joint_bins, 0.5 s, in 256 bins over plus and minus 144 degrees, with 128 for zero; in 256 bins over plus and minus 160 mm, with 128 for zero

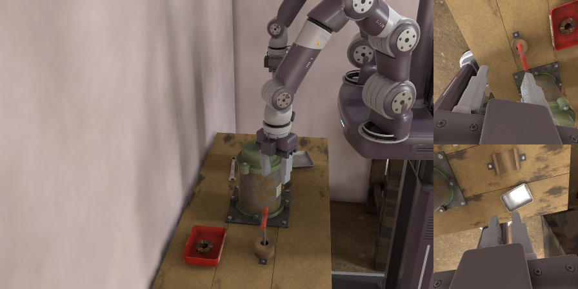R joints 14 2 31 114 0 32 -7, 347 -262 1073, 0 0 -100, -13 -99 0, 18. L joints 25 4 35 108 0 34 32, 349 320 1066, 0 0 -100, 83 -55 0, 50. Torso joints 812. Base. Camera 355 1351 1728, 12 -87 -48, -99 -11 -5

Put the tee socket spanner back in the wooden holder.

128 128 128 128 128 128 128 50 128 128 128 128 128 129 127 135 128 128 128 128
